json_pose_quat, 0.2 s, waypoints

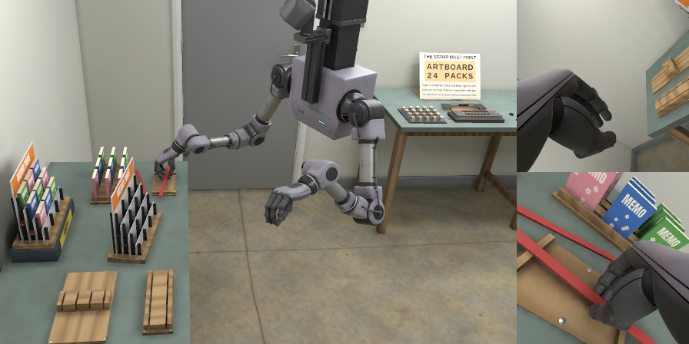R 489 -450 24, 0 0 -100, 87 -49 0, 12, tips 15 31 125, 21 59 126, 5 57 126, -11 54 122, -29 53 109. L 539 355 294, 55 22 -80, -83 24 -51, 14, tips 15 -32 124, 22 -62 125, 5 -61 125, -12 -62 122, -31 -63 110. Base. Camera 1383 1313 1189, -54 -68 -50, -80 60 6
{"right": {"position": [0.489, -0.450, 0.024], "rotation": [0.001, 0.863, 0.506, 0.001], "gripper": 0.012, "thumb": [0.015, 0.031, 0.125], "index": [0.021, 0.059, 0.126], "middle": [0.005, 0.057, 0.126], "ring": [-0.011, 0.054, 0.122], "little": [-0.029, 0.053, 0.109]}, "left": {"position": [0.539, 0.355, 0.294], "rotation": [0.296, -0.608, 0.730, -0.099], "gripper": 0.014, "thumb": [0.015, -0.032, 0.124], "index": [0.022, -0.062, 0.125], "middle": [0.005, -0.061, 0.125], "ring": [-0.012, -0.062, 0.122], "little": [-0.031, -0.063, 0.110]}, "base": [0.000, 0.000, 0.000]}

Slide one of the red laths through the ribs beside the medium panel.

{"right": {"position": [0.488, -0.450, 0.023], "gripper": 0.000, "thumb": [0.016, 0.043, 0.121], "index": [0.021, 0.055, 0.124], "middle": [0.005, 0.055, 0.124], "ring": [-0.012, 0.054, 0.122], "little": [-0.029, 0.054, 0.109]}, "left": {"gripper": 0.015, "index": [0.022, -0.063, 0.125], "little": [-0.031, -0.062, 0.109]}}
